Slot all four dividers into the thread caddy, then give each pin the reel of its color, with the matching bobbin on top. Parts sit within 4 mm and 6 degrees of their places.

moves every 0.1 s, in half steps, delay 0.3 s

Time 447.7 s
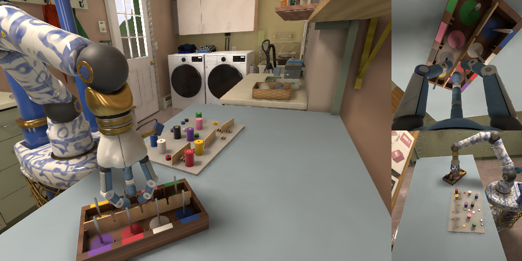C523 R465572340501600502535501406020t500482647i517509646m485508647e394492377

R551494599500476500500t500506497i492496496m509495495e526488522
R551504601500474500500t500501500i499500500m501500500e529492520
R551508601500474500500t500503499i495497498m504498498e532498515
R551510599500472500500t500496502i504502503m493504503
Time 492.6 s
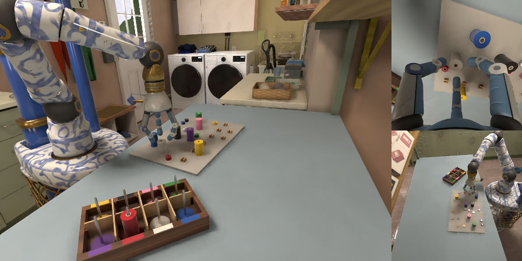C523 R469574415500600500575500567047t500469647i527516646m473515647e397488383

R500502498t500505500i496498500m505497500
Rt500505500i496498500m505497500
Rt500505500i496498500m505497500
Rt500501500i496497500m503498500
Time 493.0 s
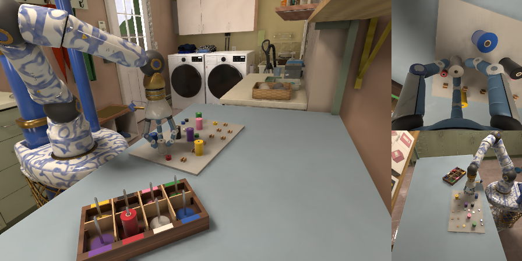C523 R469580415500600501574499567034t500476647i523513646m479512647e399489382

Ri496497500m500499499
Rt500505498i496497498m506496497
Rt500512495i489494494m513492493
R500496500t500513494i488493493m516491492
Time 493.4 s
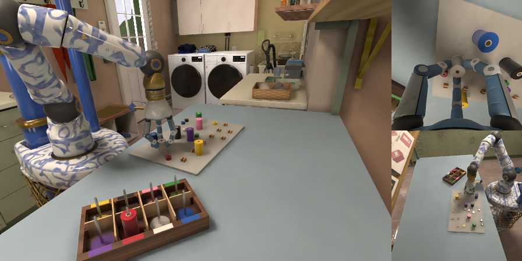C523 R469580414500600501574499567026t500479647i519511647m482511648e398489382

R500478500t500512495
R501456494500502500500
R504438474500508500500i488494494
R506430449500514500500i487493494m515490492
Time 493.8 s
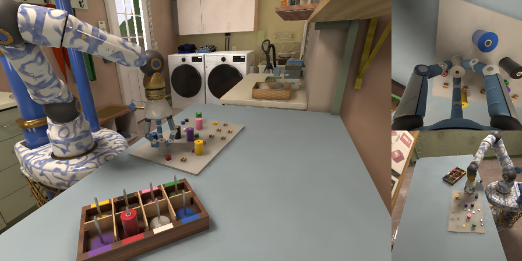C523 R469579414500600501574499567023t500481646i518510646m483510647e398489382

R508438424500524500500t500513494i485492492m517489490e472500495
R509454409500532500500t500514493i483491491m519488489
R510470405500536502500t500515493
R509480409500536502500m519487489
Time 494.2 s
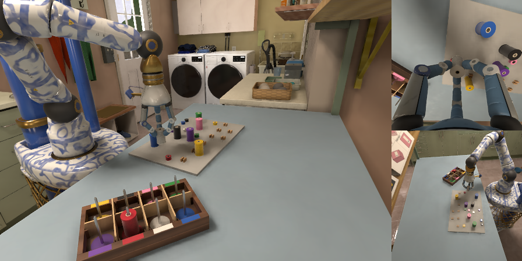C523 R470565407501600501579499561023t500481646i518510646m483510647e393486384

R510486413500536500500
R508490414498538500500
R507490418498538500500e509512487
R510490421498536500500
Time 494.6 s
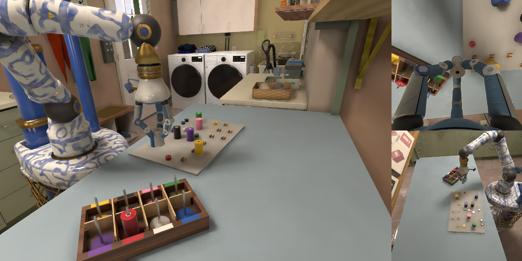C523 R472559387500600502593499538023t500482646i517510646m484510647e390488382

R509492418500536500500
R509492418500536500500t500513494i484492492m518489490
R510492413498538500500t500515493i483491491m520488489
R511494409498536500500
